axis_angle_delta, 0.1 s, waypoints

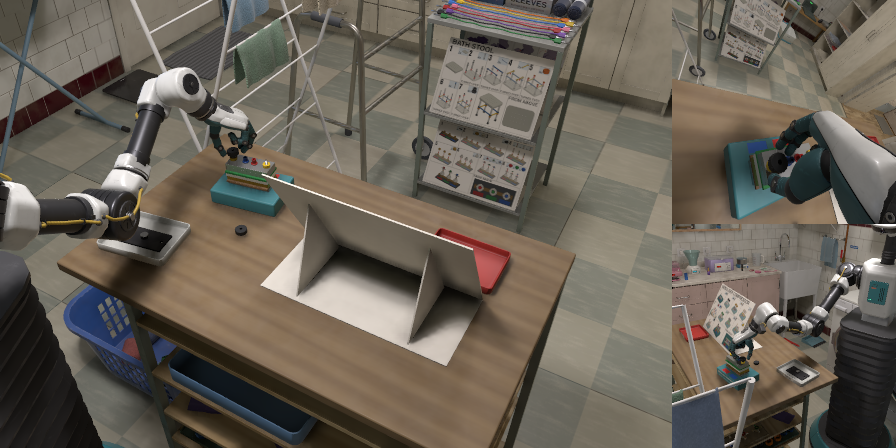R 617 -380 132, 0 1 -100, 60 -80 -1, 32, tips 15 23 124, 24 70 125, 6 70 125, -10 40 65, -21 39 59. Base. Camera -614 -804 993, 75 11 -65, 14 -99 -1

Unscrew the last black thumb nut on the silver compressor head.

position: 0.0 0.1 -0.1; rotation: -0.02 0.02 -1.00 27.0; gripper: 3.2; thumb: 0.0 0.0 0.0; index: 0.0 -0.1 0.0; middle: 0.0 0.0 0.0; ring: 0.0 0.0 0.0; little: 0.0 0.0 -0.1
base: 0.0 0.0 0.1
